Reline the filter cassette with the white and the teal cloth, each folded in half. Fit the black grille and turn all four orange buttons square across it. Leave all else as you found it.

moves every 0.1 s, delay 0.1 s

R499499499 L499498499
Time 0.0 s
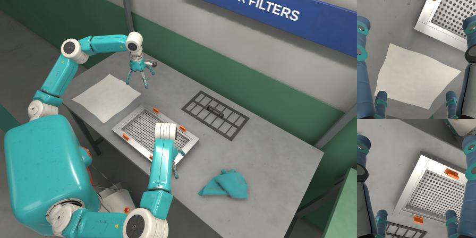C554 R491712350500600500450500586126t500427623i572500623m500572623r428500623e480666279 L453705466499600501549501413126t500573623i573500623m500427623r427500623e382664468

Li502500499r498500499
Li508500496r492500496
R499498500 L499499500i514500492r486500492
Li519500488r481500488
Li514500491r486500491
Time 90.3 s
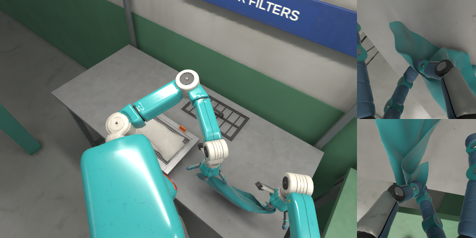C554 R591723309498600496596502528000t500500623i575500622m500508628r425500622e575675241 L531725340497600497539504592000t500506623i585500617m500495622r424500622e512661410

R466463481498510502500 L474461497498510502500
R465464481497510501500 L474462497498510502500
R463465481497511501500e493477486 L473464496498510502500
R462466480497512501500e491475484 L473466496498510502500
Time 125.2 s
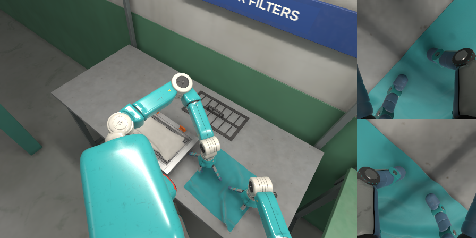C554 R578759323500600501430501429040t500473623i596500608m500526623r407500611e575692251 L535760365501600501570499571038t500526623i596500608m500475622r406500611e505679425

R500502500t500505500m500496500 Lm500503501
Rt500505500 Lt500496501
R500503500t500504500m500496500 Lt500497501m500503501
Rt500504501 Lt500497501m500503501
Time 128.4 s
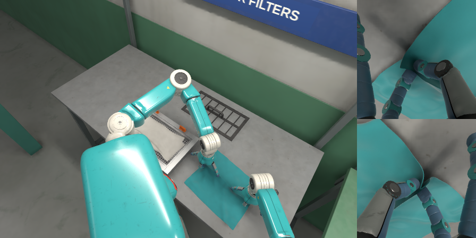C554 R577751324500600500430500429000t500496624i576500622m500509623r421500621e575688252 L534751366500600501570499571000t500505622i583500619m500492622r421500621e502673427

R494449504 L494449503r503500501
R494450504 L494449504
R494450504r502500501 L494450504r503500502
R494450505r502500501 L494450504e484472501
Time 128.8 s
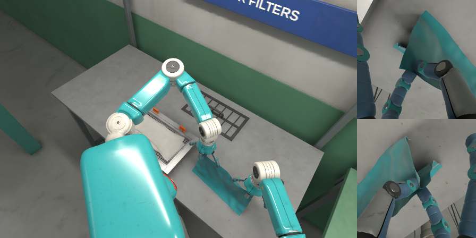C554 R575730326500600500430500429000t500496624i576500622m500509623r423500621e575676253 L532729368500600500570500571000t500505622i584500618m500492622r423500621e496661430

R495453504 L494452504
R495462503 L495461503
R496472502 L497473501
R498486501 L498486500
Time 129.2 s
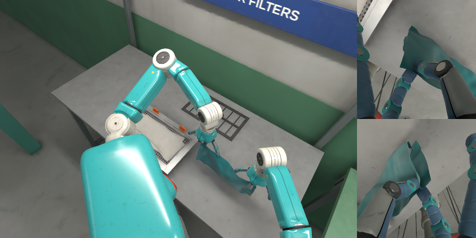C554 R573710327500600500430500429000t500496624i576500622m500509623r424500622e573666255 L530710370500600500570500571000t500505622i584500618m500492622r424500622e490651430

L499495500r500500499
hold
R499498500
hold
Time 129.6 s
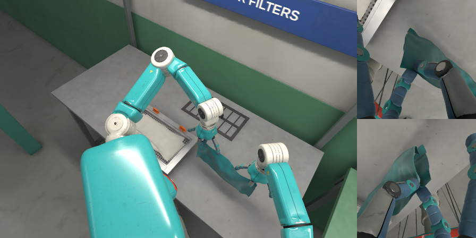C554 R573707328500600500430500429000t500496624i576500622m500509623r424500622e573665256 L530707370500600500570500571000t500505622i584500618m500492622r425500622e489650430

hold
Lr500500501
hold
hold
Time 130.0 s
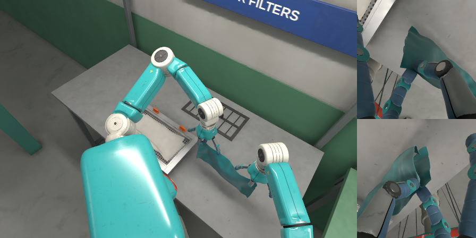C554 R573707328500600500430500429000t500496624i576500622m500509623r424500622e573664256 L530707370500600500570500571000t500505622i584500618m500492622r424500621e489650430

Lr501500500
hold
L499498500
hold
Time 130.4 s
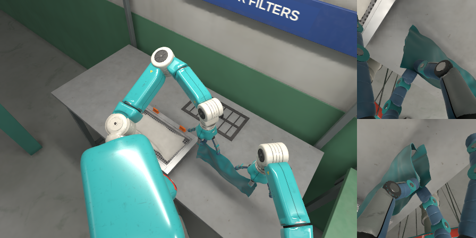C554 R573707328500600500430500429000t500496624i576500622m500509623r424500622e573665256 L530707370500600500570500571000t500505622i584500618m500492622r425500622e489650430

hold
hold
hold
hold
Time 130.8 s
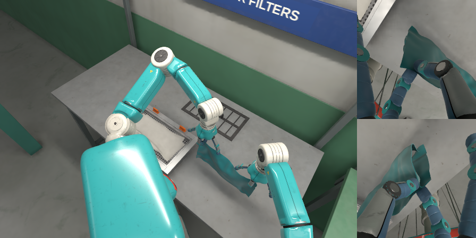C554 R573707328500600500430500429000t500496624i576500622m500509623r424500622e573665256 L530707370500600500570500571000t500505622i584500618m500492622r425500622e489650430

hold
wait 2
B500500502
B501500509
B501500519
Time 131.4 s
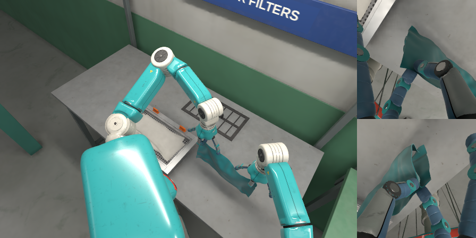C554 R573707328500600500430500429000t500496624i576500622m500509623r424500622e573665256 L530707370500600500570500571000t500505622i584500618m500492622r425500622e489650430

B501500529
B502501537
R498499500 L498499500 B503503544
R500500501 B504504551
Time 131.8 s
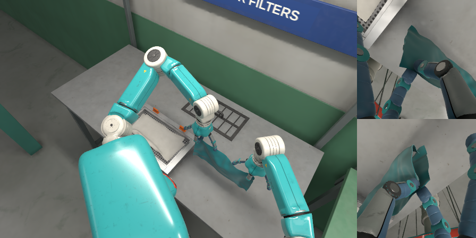C554 R571707335500600500436500424000t500496624i576500622m500509623r424500622e577665264 L525706374500600500564500577000t500505622i584500618m500492622r425500622e480650431

B504506557
R500499501 B504508561
B505510563
L500499501 B505513565
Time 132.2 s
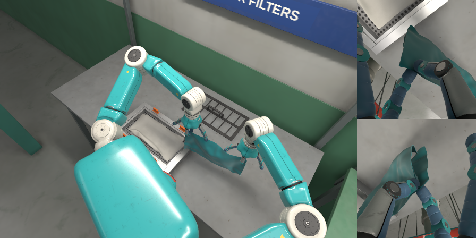C554 R566707357500600500453500412000t500496624i576500622m500509623r424500622e587665292 L512707385500600500547500588000t500505622i584500618m500492622r425500622e453650432

B504515566
B503518568
R499498499 B503521568
B503524567
